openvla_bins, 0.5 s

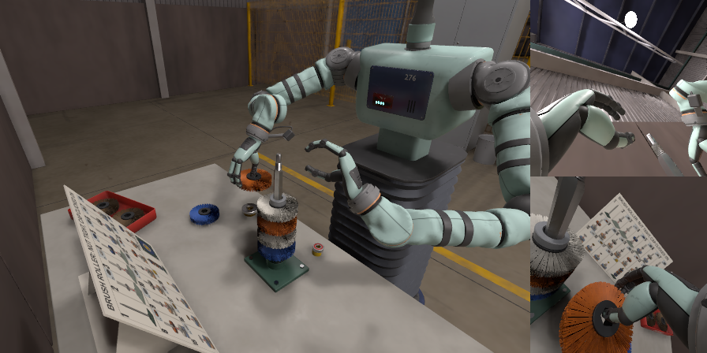R -53 9 774, -1 89 46, -75 29 -59, 31, tips 13 18 104, 20 62 106, 5 62 105. L 95 -37 589, -86 -23 46, 1 89 46, 32, tips 12 -17 104, 20 -61 105, 6 -61 105. Base. Camera 585, 0 -89 -46

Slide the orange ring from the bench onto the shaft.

147 43 72 128 132 130 52 128 128 128 128 128 128 128 128 128 129 115 122 128 128 128 101 128 128 128 128 128 128 128 128 128 128 128 128
